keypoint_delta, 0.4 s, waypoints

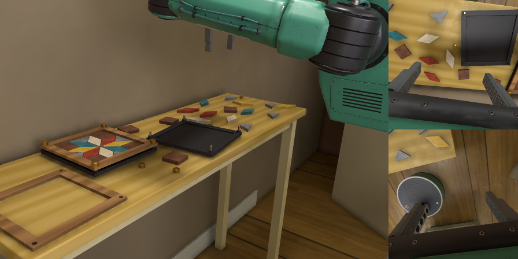R 545 131 1515, -3 100 -4, 63 5 77, 110. L 90 138 1253, 0 100 0, -64 0 -77, 110. Base. Camera 1280, 1 33 95, 100 -4 0

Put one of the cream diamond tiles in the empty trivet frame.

R492576554482466456455520466 L500500500 B500500500
